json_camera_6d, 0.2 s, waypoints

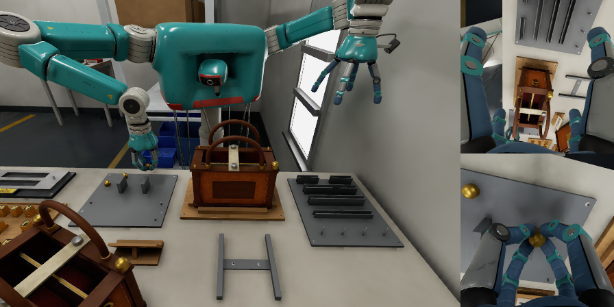R -269 40 702, -3 85 53, 84 31 -45, 12, tips 0 -13 123, 13 0 123, 0 13 123, -13 0 123. L 285 -151 534, -3 85 53, 82 32 -48, 126, tips 0 72 124, 73 0 123, 0 -73 124, -73 0 123. Base. Camera 1306, 3 -85 -53
{"right": {"position": [-0.269, 0.040, 0.702], "rotation": [0.542, -0.429, 0.723, 0.840, 0.308, -0.447], "gripper": 0.012, "thumb": [0.000, -0.013, 0.123], "index": [0.013, 0.000, 0.123], "middle": [0.000, 0.013, 0.123], "ring": [-0.013, 0.000, 0.123]}, "left": {"position": [0.285, -0.151, 0.534], "rotation": [0.573, -0.418, 0.705, 0.819, 0.320, -0.476], "gripper": 0.126, "thumb": [0.000, 0.072, 0.124], "index": [0.073, 0.000, 0.123], "middle": [0.000, -0.073, 0.124], "ring": [-0.073, 0.000, 0.123]}, "base": [0.000, 0.000, 0.000]}

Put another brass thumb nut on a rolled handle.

{"right": {"position": [-0.241, 0.011, 0.683], "rotation": [0.542, -0.429, 0.723, 0.840, 0.311, -0.446], "gripper": 0.001, "thumb": [0.000, -0.002, 0.117], "index": [-0.002, 0.000, 0.113], "middle": [0.000, -0.003, 0.114], "ring": [0.003, 0.000, 0.114]}, "left": {"position": [0.285, -0.151, 0.534], "rotation": [0.573, -0.417, 0.705, 0.819, 0.321, -0.475], "gripper": 0.126, "thumb": [0.000, 0.072, 0.124], "index": [0.072, 0.000, 0.124], "middle": [0.000, -0.072, 0.124], "ring": [-0.072, 0.000, 0.123]}, "base": [0.000, 0.000, 0.000]}
